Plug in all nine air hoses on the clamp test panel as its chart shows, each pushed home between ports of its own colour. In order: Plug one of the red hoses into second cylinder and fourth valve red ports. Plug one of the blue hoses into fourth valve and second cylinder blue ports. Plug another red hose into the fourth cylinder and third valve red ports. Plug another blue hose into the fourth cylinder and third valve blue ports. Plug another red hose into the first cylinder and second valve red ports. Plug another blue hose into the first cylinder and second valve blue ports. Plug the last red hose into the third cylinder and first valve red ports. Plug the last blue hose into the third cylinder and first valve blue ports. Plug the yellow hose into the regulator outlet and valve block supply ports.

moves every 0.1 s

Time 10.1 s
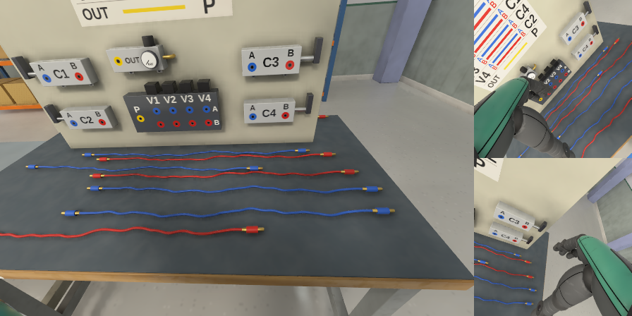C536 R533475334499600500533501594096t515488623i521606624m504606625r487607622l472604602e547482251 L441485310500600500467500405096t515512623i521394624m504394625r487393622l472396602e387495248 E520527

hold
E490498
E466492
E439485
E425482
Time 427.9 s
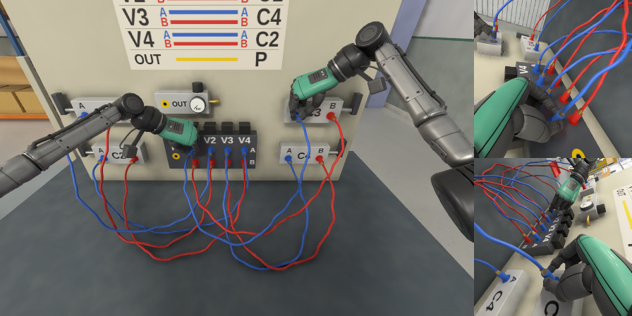C533 R542553383498591542400499496002t515535624i516558626m506545563r490543555l478542550e579545295 L463583383502585553400500504002t515465625i519442627m507455563r490457555l478458550e405552286 E500528

Rt502519494i504479492 L499501501t506480493i501520492
Rt502517494i503481493 Lt506479492i503521492
L498500501500500500500t506476490i504523490
L499500500t504477491
Rt502521492i504478491 Lt504481493i497521491
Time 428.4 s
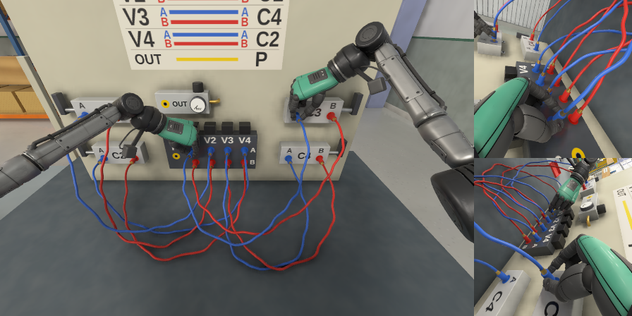C533 R542553383498591542400499496002t515534624i516558626m506545563r490543555l478542550e579545294 L463583383502584553400500504001t516464625i521441627m507455563r490457555l478458550e405552286 E500528

Ri504479491 Li498521491
Rt502518494i503482493 Li496522491
L501500500500499500500t506481493i494522490
R499500502499501500500 L500500503501495500500t506477491i500524489
R499500504499502500500 L502501503501492500500t505478491
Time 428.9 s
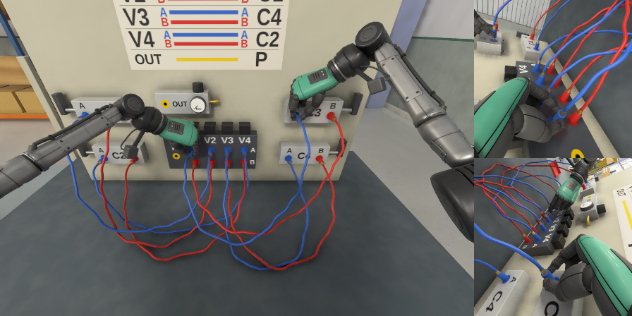C532 R542553383498591541400499497002t515534624i516558626m506545563r490543555l478542550e578544295 L464583383501584553400500502001t518465625i520442627m507455563r490457555l478458550e405552286 E500528

R500500506499502500500t502520493i503480492 L500501505t505477491
R500501507t503524491i505477490 L499501507501497500500t504473489i502527488
Rt503527488i505473487 Lt503470486i503530485
Rt503530486i506470485 L498501506t502467484i505532483
Rt503533484i507467482 Lt502464481i507535480
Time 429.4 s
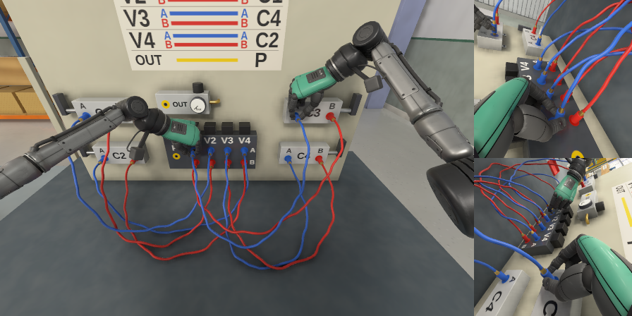C532 R542553385498591541400499498001t516535624i516557626m506545563r490543555l478542550e577543296 L464583384498584554400500496001t521464625i516442626m507455563r490457555l478458550e405552287 E500528

Rt504535482i507464479 Lt501463480i508537479
Lt498464481
Lt493470486i507532483
Lt489479491i505526488m500500499
Lt487486495i503519493
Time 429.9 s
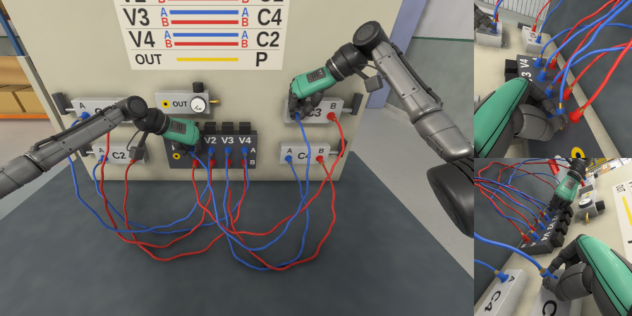C532 R542553385499591541400499499000t516536624i516557626m506545563r490543555l478542550e577543295 L464583385498584555400500496000t527461623i516442626m507455563r490457555l478458550e405552286 E500528

hold
Lt487483493i504522491
Lt488479491i505526488m500500501
L501500498t488475489i506529486
L501500493t489471487i506533483
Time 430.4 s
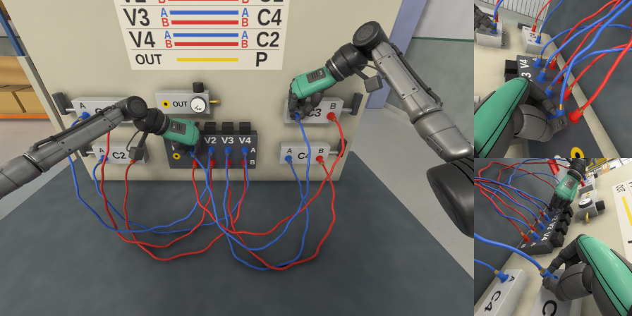C532 R542553385499591541400499499000t516536624i516557626m506545563r490543555l478542550e577543296 L463583384497584554400500496000t524463624i516442626m507455563r490457555l478458550e405552286 E500528

L501501489t490468484i507536480
L500501488i507535481e489498493
L500500492t498475489i505528487m500500499
Lt508490497i501508496
Lt508497500i499498502
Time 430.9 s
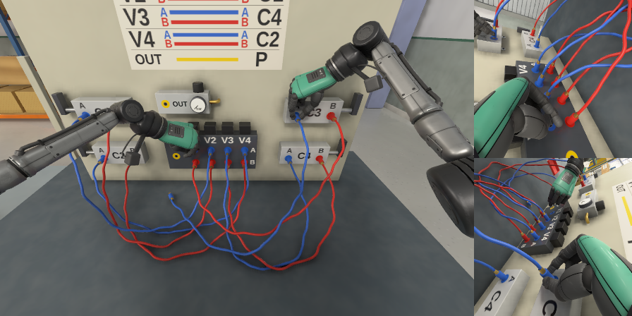C532 R542553385499591541400499499000t516536624i516557626m506545563r490543555l478542550e577543295 L463583379498584555400500496000t508446617i520465616m507454562r490457555l478458550e401551283 E500528

Lt507513507i497483509m499502512r500503511l501503509
Lt506510506i497485508
Li497487507
R500500501 Li498491504
Lt508498499i500502499m500500499r500500498l500500499
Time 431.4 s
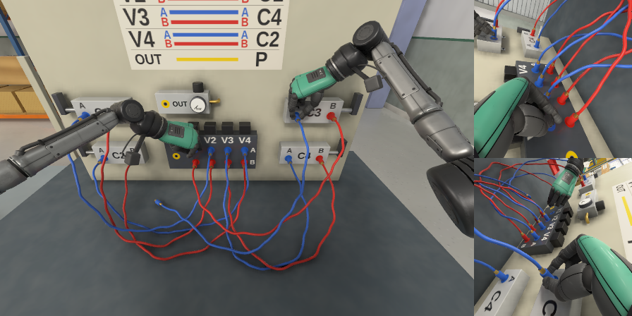C532 R542553385499591541400499499000t516536624i516557626m506545563r490543555l478542550e577543295 L464583379498584554400500496000t508450621i518458622m506456574r490460566l479461559e401551283 E500528

Rt502535482 Lt508488495i503511494m500500497r500500497l500500497
Lt508485493i504513493r500500497l501500497
Lt507487494m500500497r500500497l501499497
Rt502526489i505474487 Lt507492497i503504497m501500497r500500497
R500501500t500508498i501492498 Lt505501502i501496501r500500497l500500498
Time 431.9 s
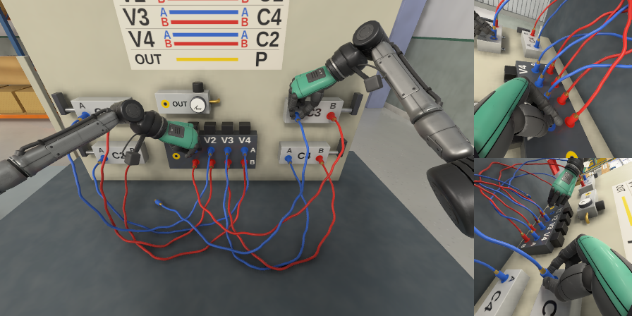C532 R542553385499591541400499499000t516536624i516557626m506545563r490543555l478542550e577543295 L464583379498584554400500496000t508448619i519463620m506455571r490460562l479460555e401551283 E500528

Rt500499500i500501500 Lt504508505i500489503m500500497r500500497l500500498
R500500500t500499500i500501500 Lm500500497l500500498
Rt500499499i500501499 Li500491503m500500497r500499499l500499499
Rt500498499i500501499 Li501493503m500501498
R500500498501500500500t500495499i499506499m500500502r500499502l500499501 Lm500501499r500499501l500500501
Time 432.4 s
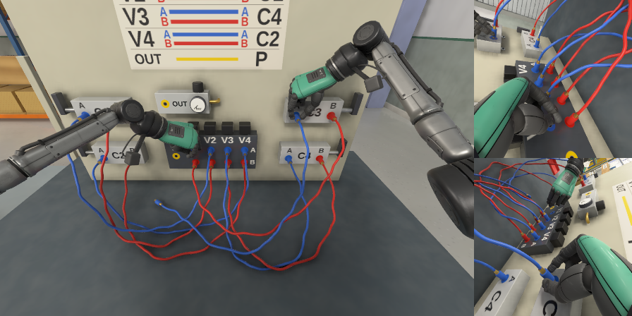C533 R542553384499591541400499499005t516533624i516560626m506545563r490543555l478542550e577543295 L464583379498584554400500496000t508450622i520458620m506455568r490459559l479460553e401551283 E500528

R500502493505500500500t500494500i499507499m500498504r500498504l500499503 Lm500501500
R501504487510501500500t499497501i499504500m500499508r500496505l501498506 Lt503505502i501494503
R502504484512501501500m500500505r500498506l500499504
R501503484511500501500m500500503 Ll500500501
R500502490t500501500m500500502l500500502
